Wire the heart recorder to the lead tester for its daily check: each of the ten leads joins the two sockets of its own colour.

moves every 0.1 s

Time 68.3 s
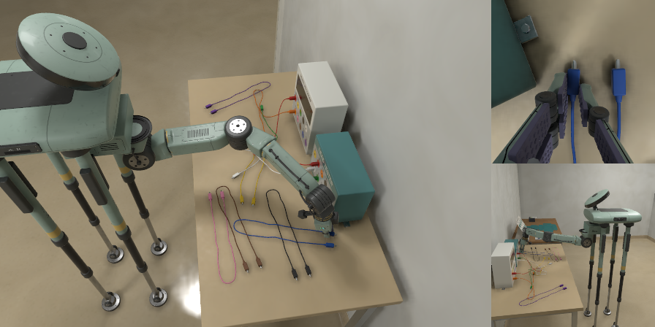C550 R571787410526596508478514403012e493723471

R498493500
R495485501500499500500
R486477507500498500500
R478475515499496500500
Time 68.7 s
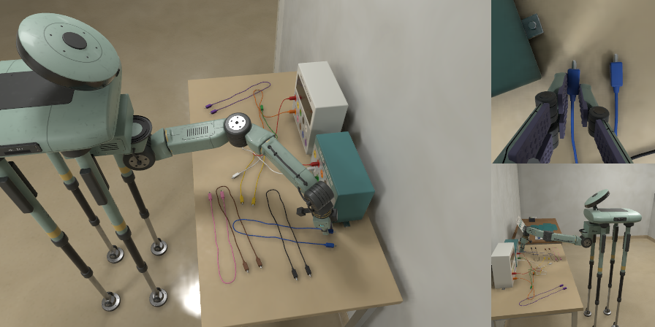C550 R568782411527596508480514403012e493720474

R472478528497493501500e488479541
R470483539496490502500e484481548
R471489546495488502500e480487553
R475495549495487501500e478493552
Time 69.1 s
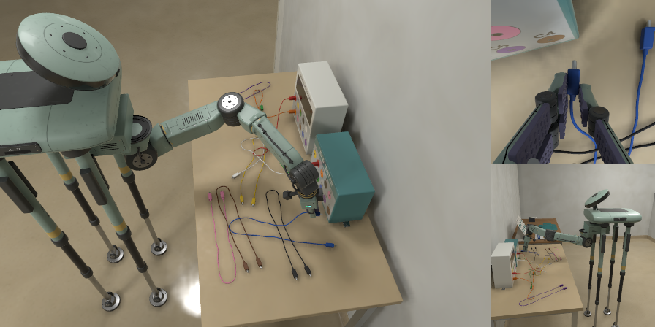C550 R557774426525597506492509401012e486712493

R481500552495487501500e477496548
R488504551495487501500e478501542
R500507543496489501500e484504529
R511509533497492501500
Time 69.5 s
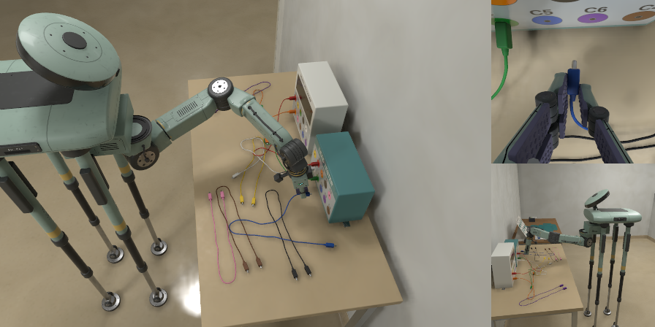C550 R552775446524597504510501401012e477712511

R515508520
R514505510500498499500
R509502503500499499500
hold
